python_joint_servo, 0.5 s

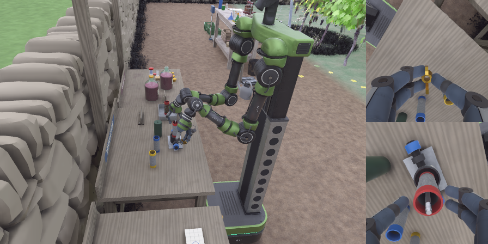R joints -18 0 110 -23 -78 -144, 501 -125 997, -1 1 -100, -94 33 1, 53, tips 0 -36 146, 12 35 146, -12 35 147. L joints -9 1 125 -26 -94 -147, 482 204 1088, 0 0 -100, 84 54 0, 5, tips 0 14 144, 12 -9 146, -12 -7 146. Torso joints 774. Base. Camera 648 1375 2016, -11 -82 -56, -99 11 4
right.servo_j([-0.319, 0.001, 1.917, -0.401, -1.357, -2.514])
right.gripper.move(0.053)
right.move_thumb(0.000, -0.036, 0.146)
right.move_index(0.012, 0.035, 0.146)
right.move_middle(-0.012, 0.035, 0.147)
left.servo_j([-0.161, 0.023, 2.175, -0.445, -1.635, -2.569])
left.gripper.move(0.005)
left.move_thumb(0.000, 0.014, 0.144)
left.move_index(0.012, -0.009, 0.146)
left.move_middle(-0.012, -0.007, 0.146)
torso.move(0.774)
base.move(0.000, 0.000, 0.000)

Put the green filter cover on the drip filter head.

right.servo_j([-0.268, 0.096, 2.004, -0.373, -1.513, -2.611])
right.gripper.move(0.054)
left.servo_j([-0.161, 0.024, 2.174, -0.445, -1.635, -2.569])
left.gripper.move(0.000)
left.move_thumb(0.000, 0.002, 0.140)
left.move_index(0.012, 0.003, 0.141)
left.move_middle(-0.012, -0.002, 0.143)
